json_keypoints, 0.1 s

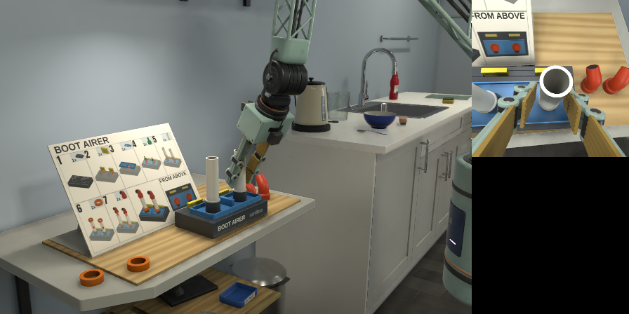R 702 -104 133, 39 -32 -86, -63 -78 0, 50. Base. Camera 486 1211 518, 17 -96 -24, -99 -17 0
{"arm": {"points": [654.9, -65.6, 237.1, 723.6, -76.7, 133.3, 679.6, -131.1, 133.6]}, "base": [0.0, 0.0, 0.000]}

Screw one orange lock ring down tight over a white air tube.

{"arm": {"points": [652.8, -63.8, 248.1, 721.4, -74.8, 144.3, 677.5, -129.3, 144.6]}, "base": [0.0, -0.2, 0.000]}
